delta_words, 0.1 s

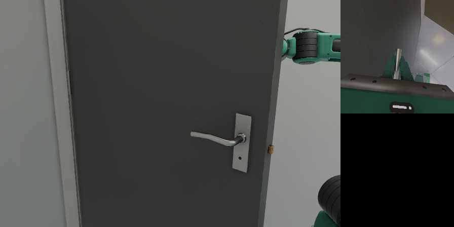R 195 370 1022, -48 87 -13, 56 42 71, 18. Camera 1496, 0 31 95, 100 -1 0

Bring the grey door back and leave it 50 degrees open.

R right 15 away 29 tipaway 1 ccw 1 close 5
